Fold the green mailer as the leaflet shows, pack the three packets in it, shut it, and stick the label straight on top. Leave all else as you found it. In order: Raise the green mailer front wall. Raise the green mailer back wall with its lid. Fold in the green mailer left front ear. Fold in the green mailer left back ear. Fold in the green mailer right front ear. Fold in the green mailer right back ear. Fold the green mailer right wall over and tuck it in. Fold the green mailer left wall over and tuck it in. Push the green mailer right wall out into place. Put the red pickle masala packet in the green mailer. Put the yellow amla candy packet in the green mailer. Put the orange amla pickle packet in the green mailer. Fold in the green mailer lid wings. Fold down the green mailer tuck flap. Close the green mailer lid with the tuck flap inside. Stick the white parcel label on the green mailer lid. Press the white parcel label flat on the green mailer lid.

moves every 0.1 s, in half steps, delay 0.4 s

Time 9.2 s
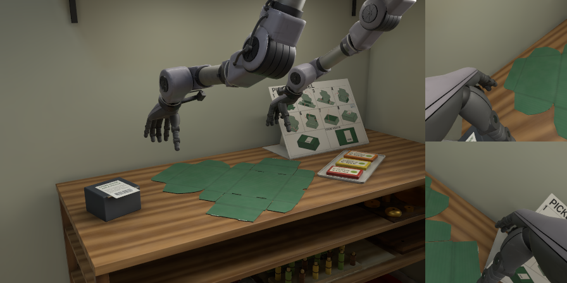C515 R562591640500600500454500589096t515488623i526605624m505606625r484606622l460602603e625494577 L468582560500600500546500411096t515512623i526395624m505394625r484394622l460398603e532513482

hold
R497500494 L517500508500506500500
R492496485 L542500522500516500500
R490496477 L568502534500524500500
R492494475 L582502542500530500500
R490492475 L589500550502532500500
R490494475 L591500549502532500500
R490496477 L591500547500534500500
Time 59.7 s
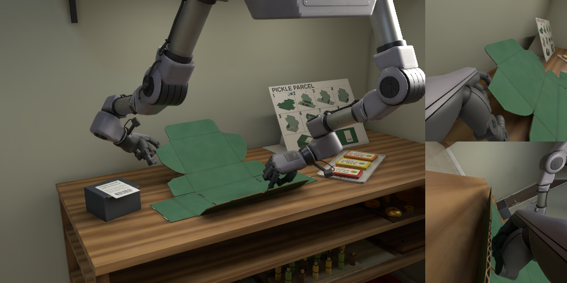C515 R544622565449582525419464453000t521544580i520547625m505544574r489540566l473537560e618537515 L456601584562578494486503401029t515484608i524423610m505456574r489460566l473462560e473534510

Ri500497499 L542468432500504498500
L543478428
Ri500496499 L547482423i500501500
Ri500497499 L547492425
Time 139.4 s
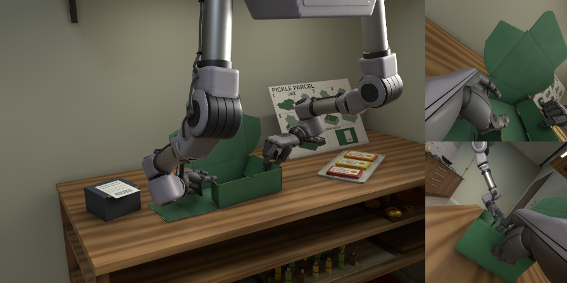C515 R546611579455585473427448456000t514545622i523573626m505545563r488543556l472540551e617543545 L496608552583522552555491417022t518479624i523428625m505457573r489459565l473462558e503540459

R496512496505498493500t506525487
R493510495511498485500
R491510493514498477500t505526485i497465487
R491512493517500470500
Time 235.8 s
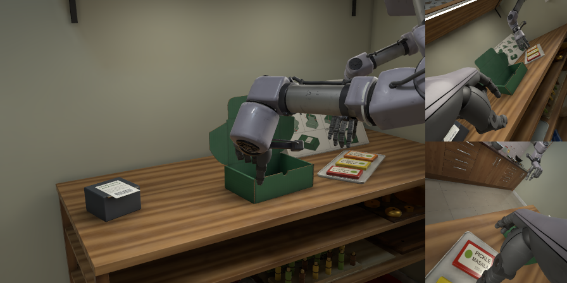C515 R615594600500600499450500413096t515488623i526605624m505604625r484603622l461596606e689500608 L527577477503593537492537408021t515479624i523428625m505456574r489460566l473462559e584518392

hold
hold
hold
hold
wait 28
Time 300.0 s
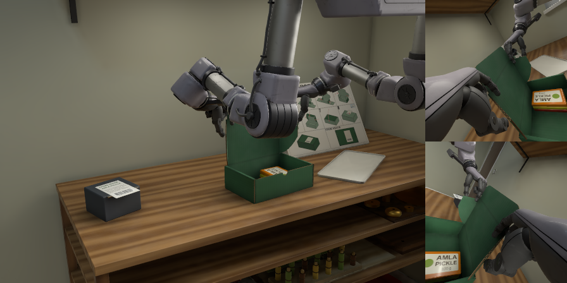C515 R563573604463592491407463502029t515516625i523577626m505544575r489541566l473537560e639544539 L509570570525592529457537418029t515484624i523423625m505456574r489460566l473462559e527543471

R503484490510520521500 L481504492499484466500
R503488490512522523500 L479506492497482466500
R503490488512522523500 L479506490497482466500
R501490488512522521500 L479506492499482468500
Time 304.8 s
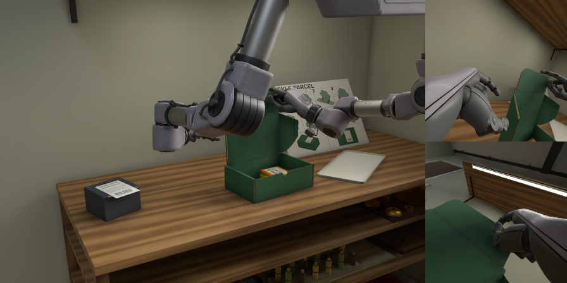C515 R548564603423526558469405501000t533578595i526610621m505540564r489537559l473536554e643544521 L500577567575543550536536414029t515484624i523423625m505456574r489460566l473462559e513538459

R502508498
R500510500
R500510500
R500510500
R502510500502500500500
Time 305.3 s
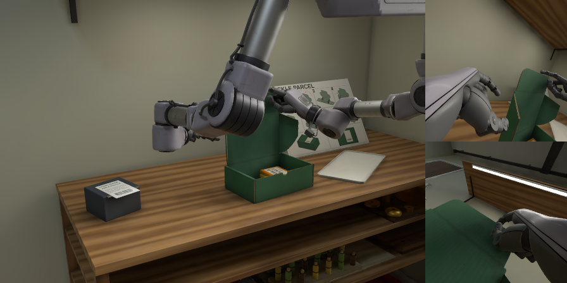C515 R548565603423526558469405502000t533578595i526610621m505540564r489537559l473536554e643544522 L500577567575543550536536414029t515484624i523423625m505456574r489460566l473462559e513538459

Ri500498501
R500498500500500500500
hold
Ri500496502
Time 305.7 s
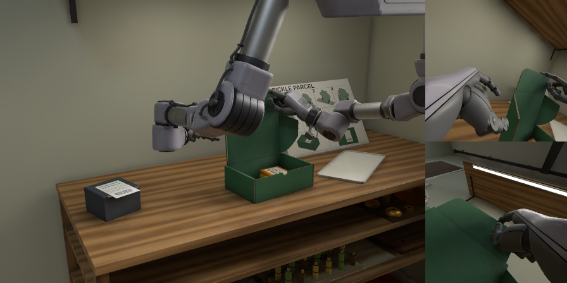C515 R548567603423526558469405501000t533578595i527613620m505540564r489537559l473536554e643544523 L500577567575543550536536414029t515484624i523423625m505456574r489460566l473462559e513538459

Ri500496502
Ri499495502
hold
R502502496
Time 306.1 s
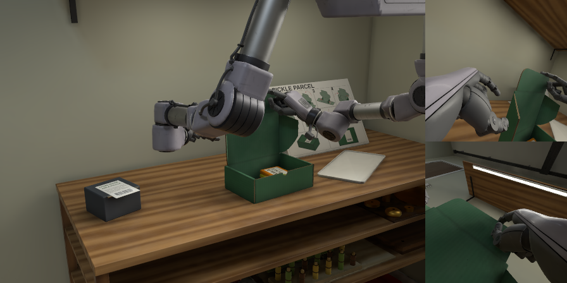C515 R548566603423525558469405501000t533578595i527612621m505540564r489537559l473536554e643544523 L500577567575543550536536414029t515484624i523423625m505456574r489460566l473462559e513538459

R509504485i499495502
R516504476
R517506472
R517506472i499494502
R516506474
R516508474i499493503
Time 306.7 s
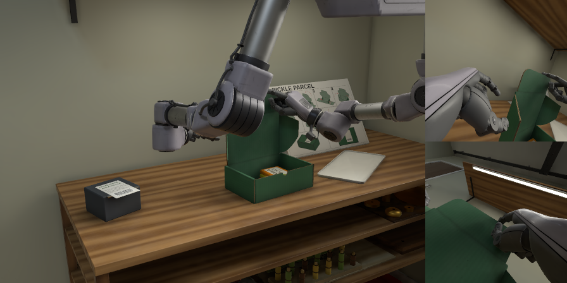C515 R549566601423525558469405501000t533578595i527612621m505540564r489537559l473536554e644544520 L500576567575543550536536414029t515484624i523423625m505456574r489460566l473462559e513538459

R516512474i499493503
R516516474i499492503
R514522477
R514526479
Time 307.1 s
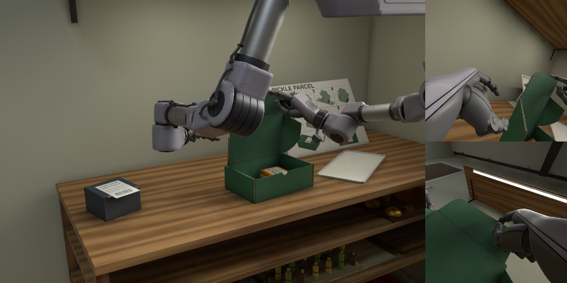C515 R553567595423525558470405501000t533578595i527612620m505540564r489537559l473536554e647543516 L500577567575543550536536414029t515484624i523423625m505456574r489460566l473462559e513538459

R514528477
R516532474500500496500i499488505
R517534472i498483507
R519536470i498480508
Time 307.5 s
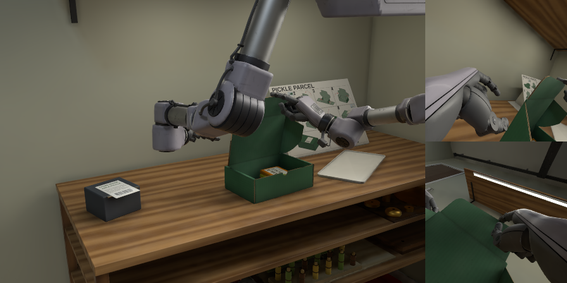C515 R556569591422525558470404501000t533578595i527618618m505540564r489537559l473536554e649542513 L500576567575543550536536414029t515484624i523423625m505456574r489460566l473462559e513538459

R517538472497500492500i498478509
R516538476495500490500i498479507
R514536481493500489500i498484505
R513536485493500487500
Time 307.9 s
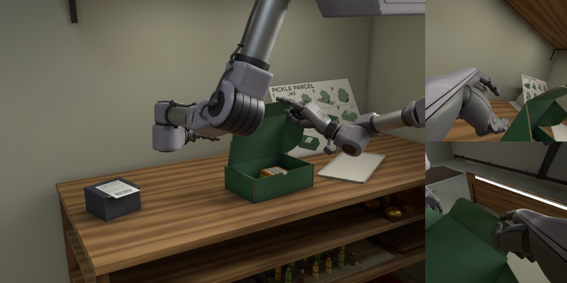C515 R560574585422525558470405501000t533578595i527618618m505540564r489537559l473536554e652541511 L500577567575543550536536414029t515484624i523423625m505456574r489460566l473462559e513538459

R510534495491500485500i499490502
R501532508484500483500i499494501
R492530519478502480500i500495501
R486526525474504482500i500496501
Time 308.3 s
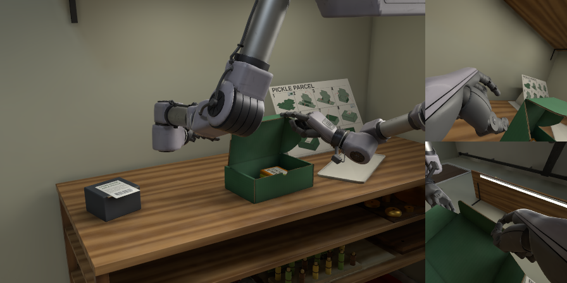C515 R563582580424533557463407505000t533578595i526604624m505540564r489537559l473536554e654540508 L500577567575543550536536414029t515484624i523423625m505456574r489460566l473462559e513538459

R484520526474506484500i499494501
R482514524479506488500i500495501
R482512524483506490500i500496501
R484510522485506493500
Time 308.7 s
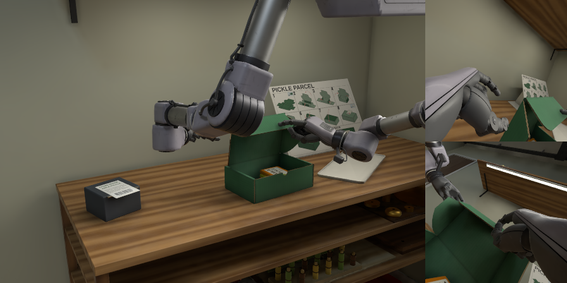C515 R562589583430549551452414518000t533578595i526604623m505540564r489537559l473536554e653540507 L500577567575543550536536414029t515484624i523423625m505456574r489460566l473462559e513538459

R491504513i500498501
Ri500499500
R502502500500500498500i500499500
Ri500501500
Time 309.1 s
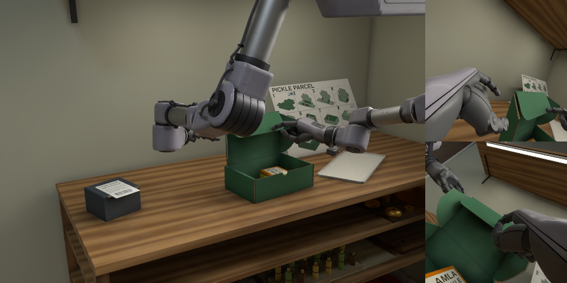C515 R558591588435560546448420531000t533578595i526604623m505540564r489537559l473536554e647540506 L500577567575543550536536414029t515484624i523423625m505456574r489460566l473462559e513538459

hold
Ri500501500
Ri500501500
R498502500
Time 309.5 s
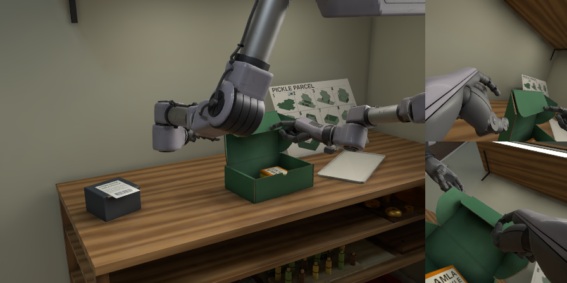C515 R558592588436561546447421532000t533578595i526607622m505540564r489537559l473536554e647540506 L500577567575543550536536414029t515484624i523423625m505456574r489460566l473462559e513538459

hold
Ri500500499
Ri500501499
Ri500500499
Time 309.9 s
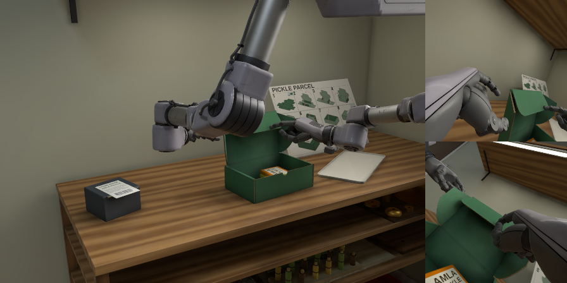C515 R558592588436561546447421532000t533578595i526610622m505540564r489537559l473536554e647540506 L500577567575543550536536414029t515484624i523423625m505456574r489460566l473462559e513538459

Ri500499500
Ri500498501
R505502493498500498500
R520508474494502497500i500497501
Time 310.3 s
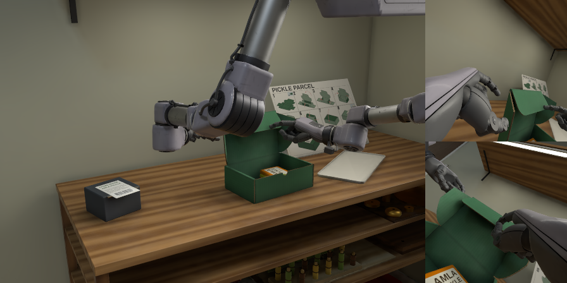C515 R558592588436561546448421532000t533578595i527611621m505540564r489537559l473536554e647540506 L500577567575543550536536414029t515484624i523423625m505456574r489460566l473462559e513538459

R540510458494500497500i500497501
R564508456496494500500
R586502474496490504500i500497502
R599494505491488507500i500501500
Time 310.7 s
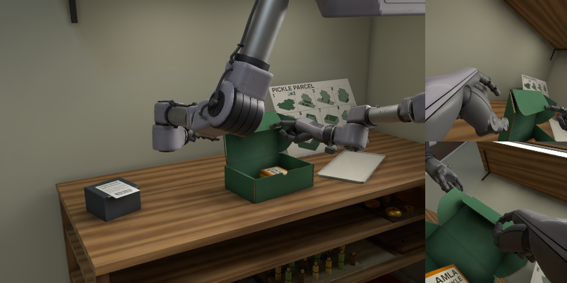C515 R560592586436563545447422533000t533578595i527612620m505540564r489537559l473536554e648539503 L500576567575543550536536414029t515484624i523423625m505456574r489460566l473462559e513538459

R596490535484486506500
R590486558480486504500
R571484566476486504500
R535484553472488505500
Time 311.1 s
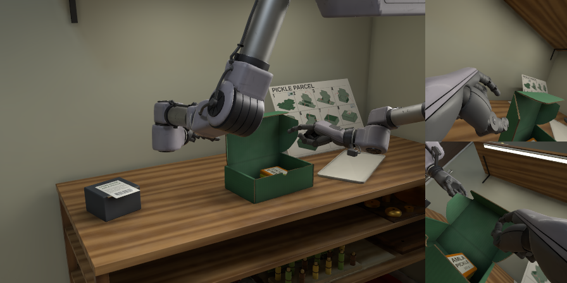C515 R577593580433563538447423534000t533578595i526609622m505540564r489537559l473536554e666535505 L500577567575543550536536414029t515484624i523423625m505456574r489460566l473462559e513538459

R506484540467488507500
R489482533465488507500
R483482534466490505500
R479480536466490505500
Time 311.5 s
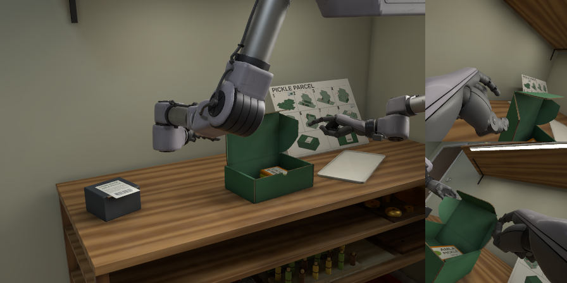C515 R592590592428566519445428541000t533578595i526610621m505540564r489537559l473536554e683532522 L500577567575543550536536414029t515484624i523423625m505456574r489460566l473462559e513538459

R479480534465488507500
R479480536465488507500
R479480536465488507500
R479480534465488507500
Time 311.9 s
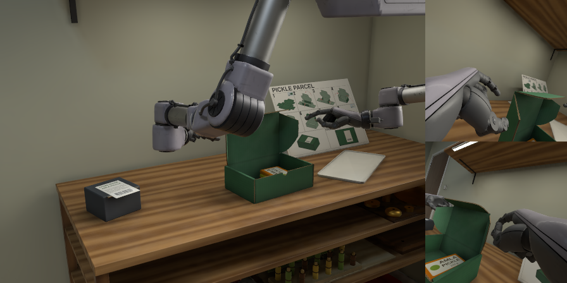C515 R588586598424565496444437554000t533578595i526610621m505540564r489537559l473536554e680534531 L500577567575543550536536414029t515484624i523423625m505456574r489460566l473462559e513538459

R479482534466488505500
R479482534466488505500
R483484528470490505500
R486488521478492504500
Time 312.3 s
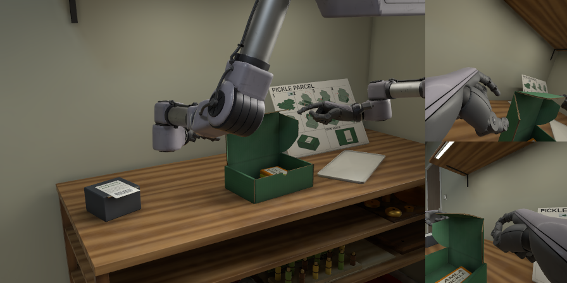C515 R584581605422556472441450564000t533578595i526610621m505540564r489537559l473536554e675536541 L500577567575543550536536414029t515484624i523423625m505456574r489460566l473462559e513538459

R491492515486496503500
hold
hold
R500500498500500500500
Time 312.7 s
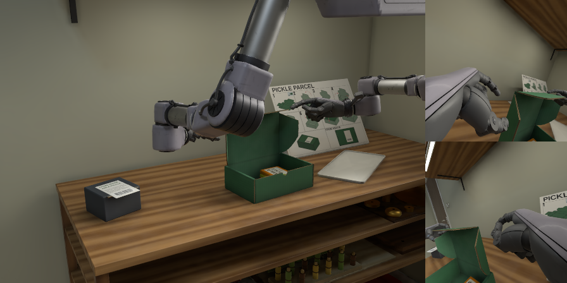C515 R580577610423546455437463568000t533578595i526610621m505540564r489537559l473536554e668537550 L500577567575543550536536414029t515484624i523423625m505456574r489460566l473462559e513538459

hold
Rt500499501
Rt500488513i500499501m500500501
Rt495460529i500497502m500501504r500501502l500500501
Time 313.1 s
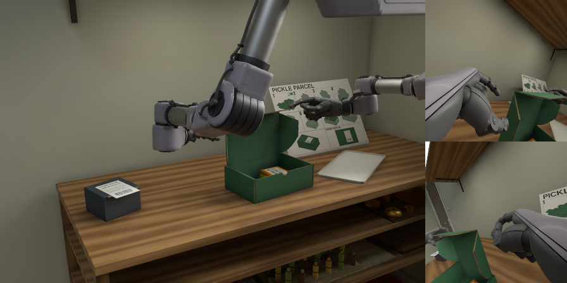C515 R579577611423544453437464569000t533578595i526610621m505540564r489537559l473536554e667537551 L500577567575543550536536414029t515484624i523423625m505456574r489460566l473462559e513538459

Rt489433529i499495503m500502507r500502504l500500503
Rt486428516m500501506r500501504l500501504
Rt487448501m500503507r500501504l500501504
Rt492471496r500501504l500501503
hold
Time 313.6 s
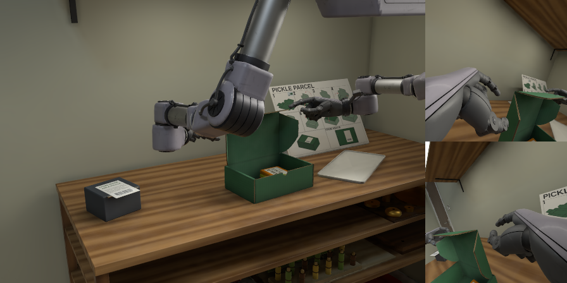C515 R579577611423544453437464569017t529542622i526608623m505541568r489538561l473536555e667537551 L500577567575543550536536414029t515484624i523423625m505456574r489460566l473462559e513538459

hold
hold
hold
R496500502t499502500i499494501
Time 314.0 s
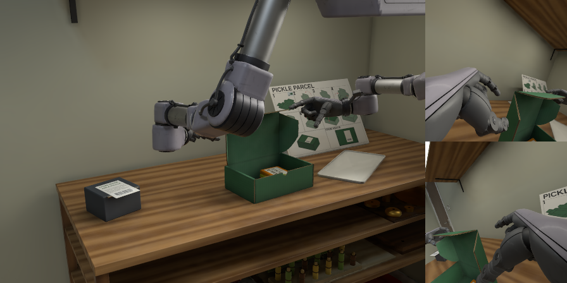C515 R579577611423544453437464569070t516490624i526605624m505544574r489539566l473538559e667537551 L500577567575543550536536414029t515484624i523423625m505456574r489460566l473462559e513538459

R490500503t499506501i499490501
R488500503t500509501i499488501
R488500503t500510501i499490500
R490500503t500510500i499490500
R490502503498500498500t500510500i499490500 L500500502498500498500
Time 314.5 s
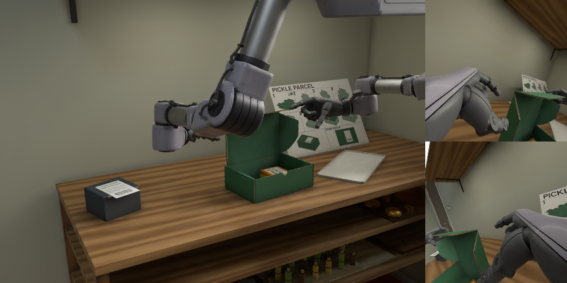C515 R579577611423544453437464569068t515489623i525601625m505544575r489540566l473538560e666538551 L500577567575543550536536414029t515484624i523423625m505456574r489460566l473462559e513538459

R490502503t500511500i499489500
R488500503t500511500i500495500
R488498501t500505500i500495500 L498500500
R488498501t500503500 L498500500500498500500
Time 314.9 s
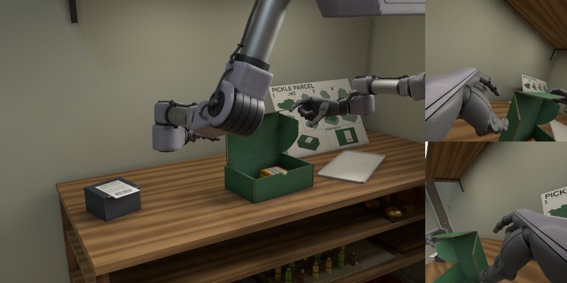C515 R576577612423544453437464569049t515502624i524587626m505544575r489540566l473538560e664538552 L500577567575543550536536414029t515484624i523423625m505456574r489460566l473462559e513538459

R488500503t500502500
R490502503
R490500503498500500500t500501500i500498500 L500500500498500500500
R490500503t500506500i499492499m500500498r500501498l500500499
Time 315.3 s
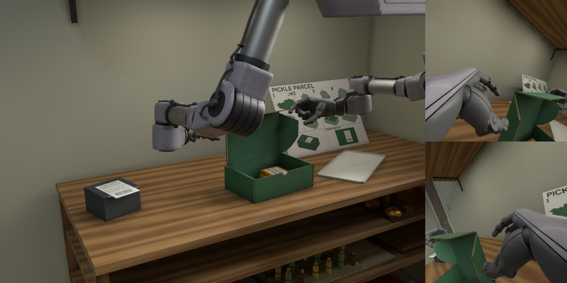C515 R574577612423544453437465569034t515512624i523578626m505544575r489540566l473538560e661539552 L500577567575543549537535414029t515484624i523423625m505456574r489460566l473462559e513538459

R492500503t500502500i500501500m500499500r500501500l500499500
Ri500503500l500500501
Rm500500501r500500501l500500501
Ri500501500
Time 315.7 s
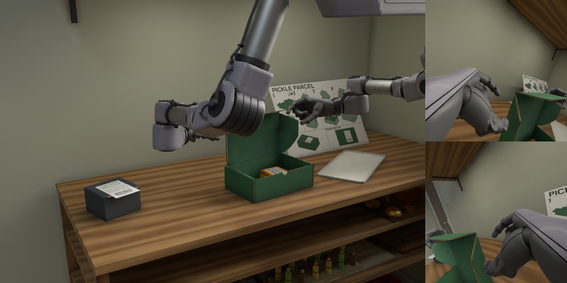C515 R571577613423543452437466570031t515514624i523576626m505544574r489540566l473538560e659540552 L500577567575544550537534414029t515484624i523423625m505456574r489460566l473462559e513538459

R498500498 L502500502
R485498489 L517500510
R470498479500500498500 L532498519
R463500473 L538500522
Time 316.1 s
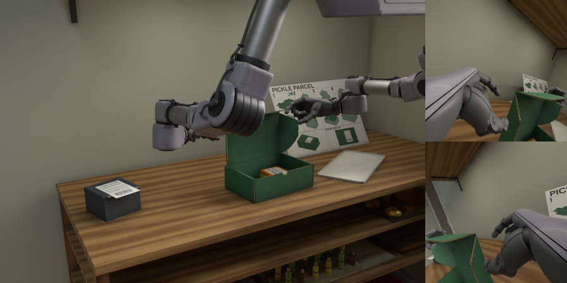C515 R571577613423543452437466570029t515516624i523577626m505543574r489541566l473537560e658540552 L500577567575544550537534414029t515484624i523423625m505456574r489460566l473462559e513538459

R465500475 L536500521
R470500477 L534500519
R478500478 L529500513502500500500
R488502479506502503500 L524502504506500503500
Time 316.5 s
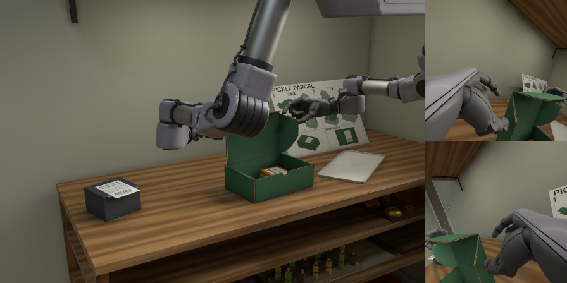C515 R567576610424544452437466570029t515516624i523577626m505544575r489541566l473537560e655541548 L504576570575544550537534414029t515484624i523423625m505456574r489460566l473462559e518540461

R498506478511502507500 L519504492511500507500t500500501
R509512473517500510500 L520510480517500510500
R517516468526498516500 L521516470523500514500
R521518466528500517500 L523520466528500517500
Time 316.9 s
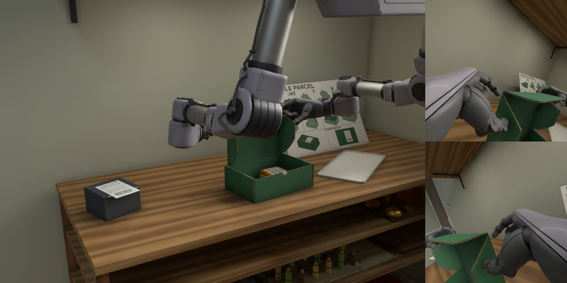C515 R561576605424544453437466570030t515516624i523577626m505544575r489541566l473537560e651543544 L511576573575543550537535414029t515484624i523423625m505456574r489460566l473462559e524542463

R521520466528500519500 L521522466530500519500
R519524468528500519500 L519524470530500517500
R517524472528500517500 L517524472530500515500i500501500
R517528472526500516500 L517528472526500516500i500502500
